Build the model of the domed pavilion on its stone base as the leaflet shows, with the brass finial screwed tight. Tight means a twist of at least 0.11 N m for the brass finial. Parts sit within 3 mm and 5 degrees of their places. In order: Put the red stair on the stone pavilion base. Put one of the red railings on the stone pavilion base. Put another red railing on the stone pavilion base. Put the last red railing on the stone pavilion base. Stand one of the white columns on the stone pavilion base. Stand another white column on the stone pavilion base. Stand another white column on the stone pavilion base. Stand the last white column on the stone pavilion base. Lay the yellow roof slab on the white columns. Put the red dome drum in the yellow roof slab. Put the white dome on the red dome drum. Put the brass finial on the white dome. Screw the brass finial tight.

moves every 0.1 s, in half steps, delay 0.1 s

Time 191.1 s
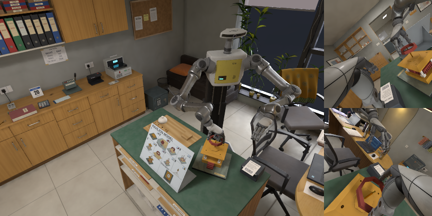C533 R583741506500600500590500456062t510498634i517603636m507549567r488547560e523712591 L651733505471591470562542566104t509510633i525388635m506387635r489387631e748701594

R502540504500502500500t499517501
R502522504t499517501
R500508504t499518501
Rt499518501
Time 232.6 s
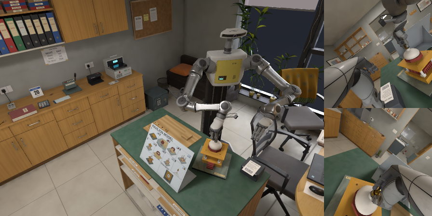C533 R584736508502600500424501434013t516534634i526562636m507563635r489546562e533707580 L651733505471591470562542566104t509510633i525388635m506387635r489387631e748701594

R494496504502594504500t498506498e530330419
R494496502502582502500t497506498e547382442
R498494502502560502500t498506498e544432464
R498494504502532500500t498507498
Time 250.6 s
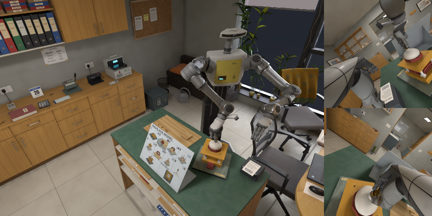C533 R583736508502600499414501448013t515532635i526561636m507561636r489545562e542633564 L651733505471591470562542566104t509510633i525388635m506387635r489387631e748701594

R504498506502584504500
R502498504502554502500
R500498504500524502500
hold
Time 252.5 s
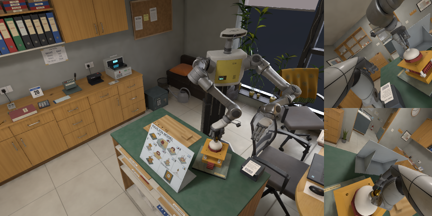C533 R583736508500600500401500485016t515531635i526563636m507562636r489545564e553637560 L651733505471591470562542566104t509510633i525388635m506387635r489387631e748701594

R498498502500406498500i499505499m500506500
R498498502500396498500i500503500e431486527
R498498502498394498500t500501500i500502500m500503500r500499502
R498498502498394498500t500503500i500503500m500502500r500499504
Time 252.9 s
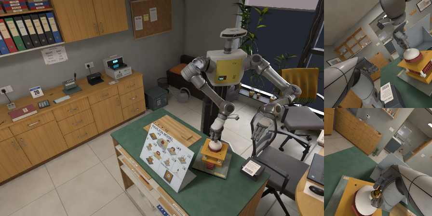C533 R583736508499600501431500427024t515527635i526567636m507568636r489545564e542633564 L651733505471591470562542566104t509510633i525388635m506387635r489387631e748701595

R498500504500394498500t501504500i499502500r500499505e404520545
R498498502500394498500t501504500r500499504
R498498502500394498500r500499503
R498496502500394496500i500499499e453498532
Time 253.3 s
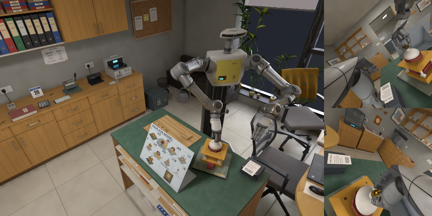C533 R584736508498600501500501400022t515531635i525570636m507569636r489544570e525634573 L651733505471591470562542566104t509510633i525388635m506387635r489387631e748701594

R500498502500394496500r500500501
R500496500500394496500
R500496500500394496500
R502494498500394496500e557486467
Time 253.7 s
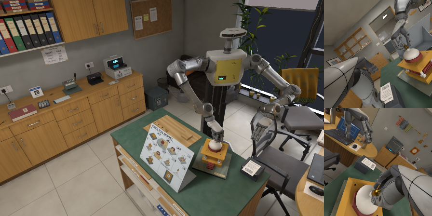C533 R584737508499600500568501427021t515532635i525568635m507570636r489543571e520631577 L651733505471591470562542566104t509510633i525388635m506387635r489387631e748701594

R504494500500394498500e548522464
R500498504502394500500t500501499e534562462
R498498502502394500500e530586463
R496500502502394502500e542600458
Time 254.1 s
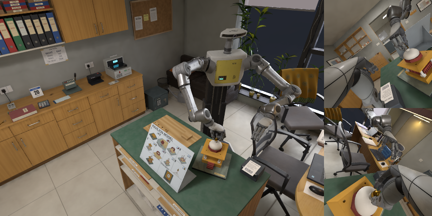C533 R584736508500600499600500494022t515531635i525568635m507570636r489543571e528633571 L651733505471591470562542566104t509510633i525388635m506387635r489387631e748701594

R496500502502396502500t500502499
R500500504502396502500t500501500
R504496504502394502500e600570455
R504496504502394502500
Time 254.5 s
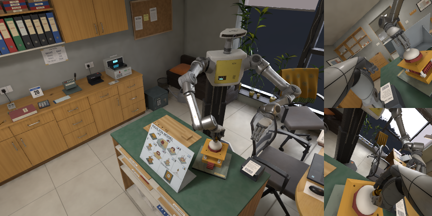C533 R583737508501600499577500564020t516533634i525569635m507570636r489543571e538648563 L651733505471591470562542566104t509510633i525388635m506387635r489387631e748701594

R502498504502398502500
R504496504502414502500
R504496504500434502500
R502496506500462502500
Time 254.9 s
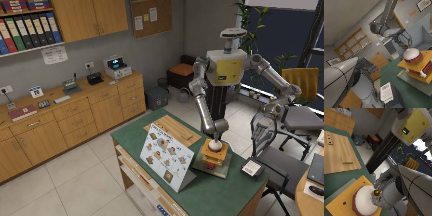C533 R583737508501600500522500598021t516532634i525569635m507570636r489543571e555656558 L651733505471591470562542566104t509510633i525388635m506387635r489387631e748701595

hold
hold
R498498504500500502500
Rt500499500i500499500m500497499
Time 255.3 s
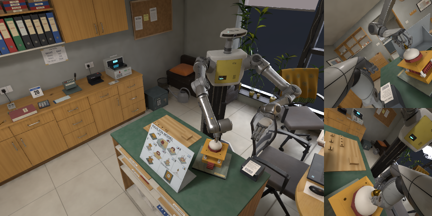C533 R584736508500600500511500599021t516532634i525568635m507570636r489543571e559656557 L651733505471591470562542566104t509510633i525388635m506387635r489387631e748701595

R500498504t500499500i500496500m500494499
R500498504500502500500t500501500
R500498504500504500500t500501500i500496500m500495500
Ri500496500m500496500
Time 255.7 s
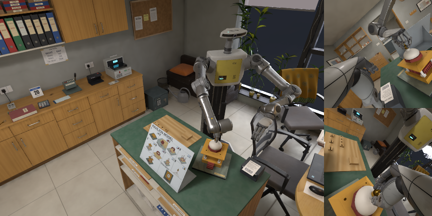C533 R584736508500600500511500599017t515532634i526565635m507564635r489543571e559656557 L651733505471591470562542566104t509510633i525388635m506387635r489387631e748701595

Ri500501500m500495500
R498498504498506500500t500503499i500499499m499499499
R500498504498528500500t501508498i499497499m499498499r500500498
R500498504500552500500t500505499i500498500m499499499r500500497
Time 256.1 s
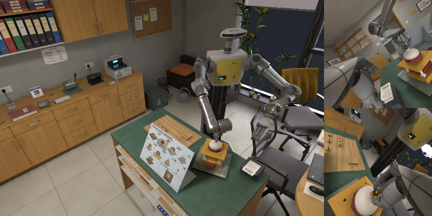C533 R584736508500600500516500599015t516533634i526565635m507563635r489543571e559656557 L651733505471591470562542566104t509510633i525388635m506387635r489387631e748701595

R498498504500582498500t500504499r500500497
R496498504500602498500t500504499r500500497
R496498504500614498500t500505499i499497499m500498499r500501497e398478535
R496498504500616498500t500505499i499496499
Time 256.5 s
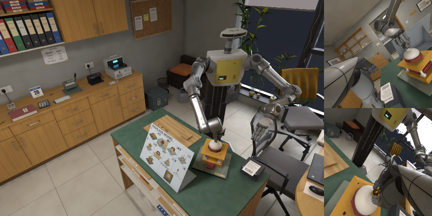C533 R584737508499600500569501573014t516534634i526565636m506562635r489543567e546655560 L651733505471591470562542566104t509510633i525388635m506387635r489387631e748701595

R498496504500616498500t500506499m500497499r500501498
R498496504498616498500t500506499r500501498
R500498504498616498500t500506499r500501498e428454549
R500498504498618498500t500506498m500498499r500501498
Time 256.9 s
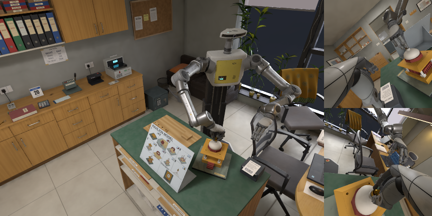C533 R584737508498600500600502499013t516534634i526564636m506562635r489545564e525647570 L651733505471591470562542566104t509510633i525388635m506387635r489387631e748701594

R500498504498616498500t500506498
R502498504498614498500t500506498
R504498504498610498500t499506499
R506496502498604498500t499506499e579422476
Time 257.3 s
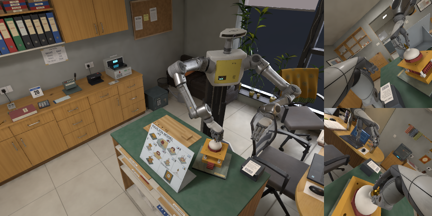C533 R583737508500600501568501427013t516533634i526564636m506562635r489546563e520633576 L651733505471591470562542566104t509510633i525388635m506387635r489387631e748701594

R504494500498606500500t499506499e577446474
R500496502498612502500t499506499e563480473
R496500506500616504500t499506499m500499500e545518470
R496500508500616506500t499506499e530548467
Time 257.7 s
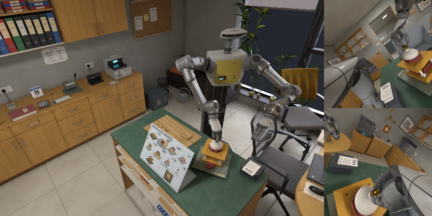C533 R584736507502600500498500400013t516533634i526564636m506561635r489546563e533622572 L651733505471591470562542566104t509510633i525388635m506387635r489387631e748701594

R496502508502616504500t499507498e532570462
R498502508502614504500t499507498e556556459
R502500506502614504500t499506498e580538458
R504498506502616504500t499506498i499496498
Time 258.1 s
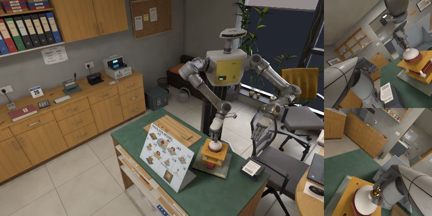C533 R583736508502600500426501433013t516534634i526564636m506561635r489546563e539632566 L651733505471591470562542566104t509510633i525388635m506387635r489387631e748701594

R504498506500602504500t499506498e579526470
R504498504500580502500t499506498
R502498504500550502500t499506498
Rt498506499
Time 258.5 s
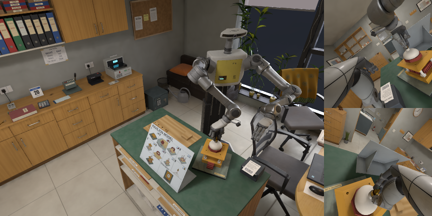C533 R583736508501600499400501492013t516534634i526564635m506561635r489546563e552636560 L651733505471591470562542566104t509510633i525388635m506387635r489387631e748701594

Rt498506499
R500498502500502500500t498505499i499496499
Rt498505498
R500498502500500500500t498504499r500500501
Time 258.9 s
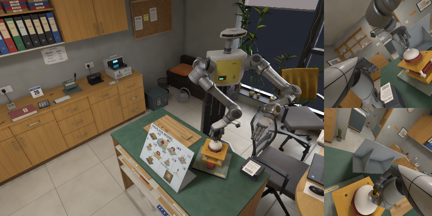C533 R583736508500600500400500497013t516534634i525564635m506562635r489546563e554637560 L651733505471591470562542566104t509510633i525388635m506387635r489387631e748701594

Rt499502500i500498500r500500501
R498498502500498500500t500500501i500500499m500501500r500500499
R498498502500498500500t500499500i500501500r500500499
R500500502500496500500m500501500
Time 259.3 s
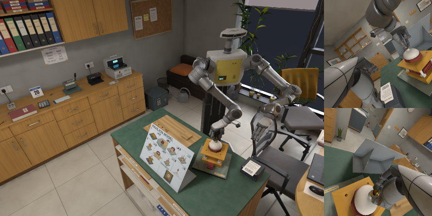C533 R583736508500600500400500496015t516533635i526565635m506562635r489546563e554637560 L651733505471591470562542566104t509510633i525388635m506387635r489387631e748701594

R500500502500480500500t500499499i500501500m500501500
R500500502500460500500t500498500i500502500m500502500
R498498502500434500500m500503500e467486512
R498498502500410500500t500499500
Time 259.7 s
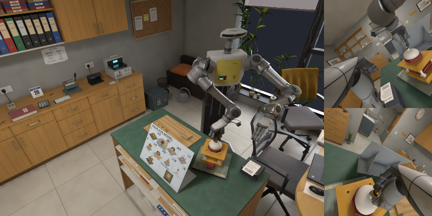C533 R584737508500600500403500477018t515531634i526567635m506564635r489546562e552636560 L651733505471591470562542566104t509510633i525388635m506387635r489387631e748701594

R498496502498398500500t500501500m500502500r500499502e431480527
R498498502498394498500i500501500m500503500r500498505
R498498502500394498500r500499506
R498500504500394498500r500499505e406516542
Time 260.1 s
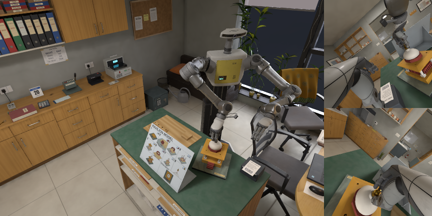C533 R584736508499600500442500419020t515532634i526568635m506567635r489544566e539633565 L651733505471591470562542566104t509510633i525388635m506387635r489387631e748701594

R500498502500394496500r500500504
R498498502500394496500
R498496502500394498500
R498498502500394498500
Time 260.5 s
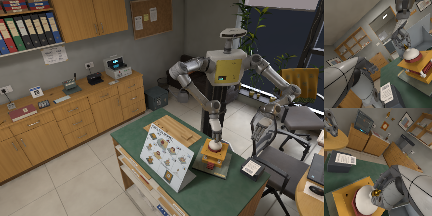C533 R584737508499600501513501401021t515532634i526568635m506568635r489544571e522634574 L651733505471591470562542566104t509510633i525388635m506387635r489387631e748701594

R500496502500394496500
R502496500500394496500
R502494500500394496500e555480469
R504494500500394496500e550512464
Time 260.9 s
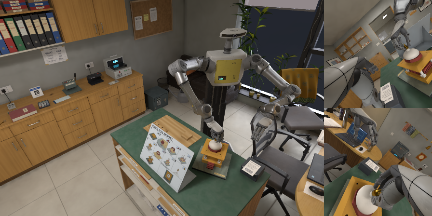C533 R584737508499600499577500437021t515532634i526568635m506568635r489544571e521630576 L651733505471591470562542566104t509510633i525388635m506387635r489387631e748701594

R500498504502392500500t500501500e536550464
R500498504502394500500e530580463
R496500504502394502500e536598460
R496500502502394502500t500502499e556596457
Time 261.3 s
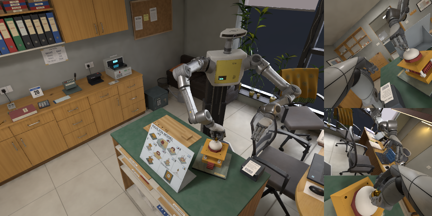C533 R584736508500600499600500507021t515531635i526569635m506569635r489544571e528637570 L651733505471591470562542566104t509510633i525388635m506387635r489387631e748701594

R498500502502396502500
R504498504504396502500t500501500
R506496504502394502500e610562457
R504498506502394502500
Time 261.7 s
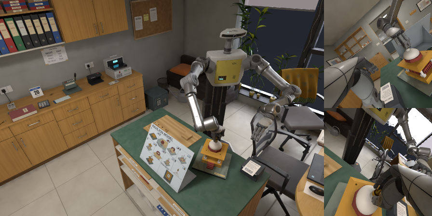C533 R583737508500600499568500573020t516533634i526569635m506569635r489544571e541651562 L651733505471591470562542566104t509510633i525388635m506387635r489387631e748701594

R502496506502408502500
R502494504502426502500
R502496504500454502500
R502498506500480502500
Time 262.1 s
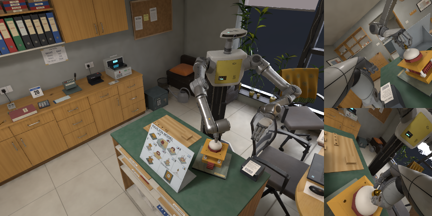C533 R583737508501600500515500599020t516532634i526569635m506569635r489544571e556656557 L651733505471591470562542566104t509510633i525388635m506387635r489387631e748701594

R500498506
hold
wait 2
Rt500501499
R500498508
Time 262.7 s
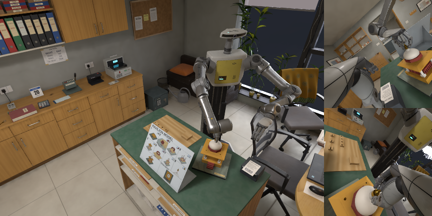C533 R584737508500600500511500599021t515532635i526569635m506569635r489544571e559656557 L651733505471591470562542566104t509510633i525388635m506387635r489387631e748701594

hold
hold
Rt500501500i500499500
R500498506500502500500t500499500i500496500m500496500
Ri500495500m500495500
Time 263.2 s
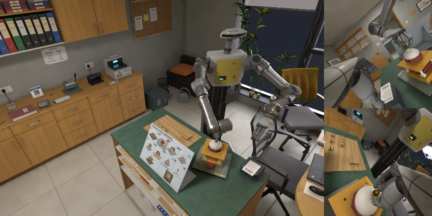C533 R584737508500600500511500599021t515531634i526568635m506568635r489544571e559656557 L651733505471591470562542566104t509510633i525388635m506387635r489387631e748701594

R498498504500502500500i500495500
R498498504500502500500i500495500m500495500
R500498504500508500500i500495500m500495500
R500498504498528500500i500494500m500495500
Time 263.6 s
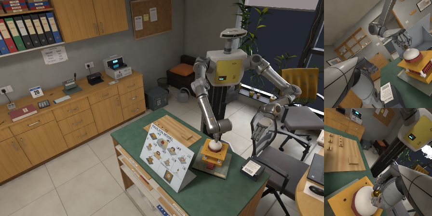C533 R584737508500600500513500599016t515530634i526562636m506563636r489544571e558656557 L651733505471591470562542566104t509510633i525388635m506387635r489387631e748701594

R500498504498552500500t500503500i499498499m500499499
R498498504500580500500t501508498i499498498m500499498r500500498
R496498502500602500500t501508498r500500497
R496498502500614498500t501508499i499497500m500496499r500500497e400476535
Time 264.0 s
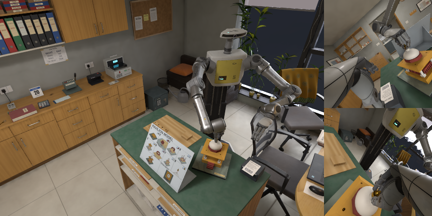C533 R584737508499600500553500585013t515531634i526560635m506561635r489544570e551656559 L651733505471591470562542566104t509510633i525388635m506387635r489387631e748701594

R498496502498618498500t500506499i499496499r500500497
R498494504498616498500t500505499i499495499r500500497
R498496502498616498500t500506499r500500497
R498496502498618496500
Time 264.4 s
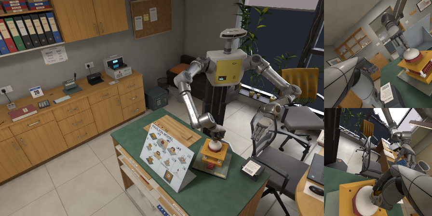C533 R584737508498600500598502520013t515532634i526560636m507561636r489544566e530648567 L651733505471591470562542566104t509510633i525388635m506387635r489387631e748701594

R498496502498616496500t500507499r500501498
R498498504498616498500
R502498504498616498500t500506498r500501498
R504498504498610500500t500506498m500496498
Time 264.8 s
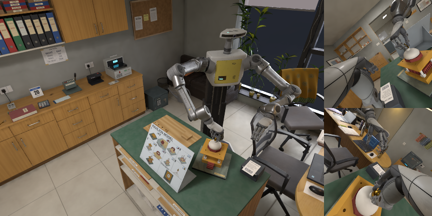C533 R584737508500600501581501442012t516532634i526560636m507561636r489545564e519638576 L651733505471591470562542566104t509510633i525388635m506387635r489387631e748701594

R504496502498604500500t500506498e581418474
R502494500498606500500t500507499i499497499e575446474
R496496502498612502500t500507499e561482473
R494498506500614504500t500507499e547518470
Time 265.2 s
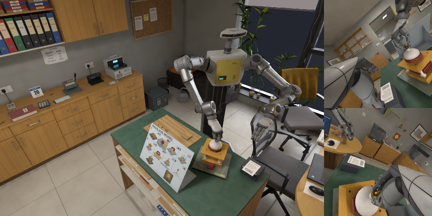C533 R584737507502600500518500402013t515531634i526560636m507561635r489545562e530623573 L651733505471591470562542566104t509510633i525388635m506387635r489387631e748701594

R494498508500616504500t500507498e532548466
R496498508502616504500t500507498e532568462
R500498508502616504500t500507498e556556459
R502498506502616504500t500507498e580538458
